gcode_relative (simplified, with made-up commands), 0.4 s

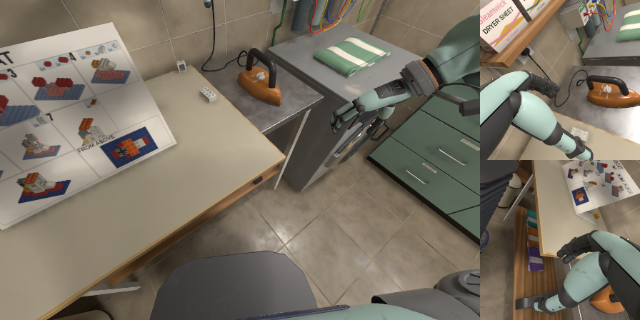R 398 -299 1030, 0 0 -100, 17 99 0, 64, tips 12 0 105, 17 78 106, 3 77 106. L 597 -3 1220, -2 -24 -97, -99 11 -1, 81, tips 13 10 103, 18 -89 104, 3 -90 105. Base. Camera 145 -10 1336, 54 -7 -84, -11 -99 1

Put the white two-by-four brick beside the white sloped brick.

T1 G91 G1 X-0.3 Y-0.5 Z0.0 A0.0 B0.0 C0.0 S64.5
T2 G91 G1 X15.9 Y7.0 Z-41.2 A0.2 B0.1 C6.1 S80.6
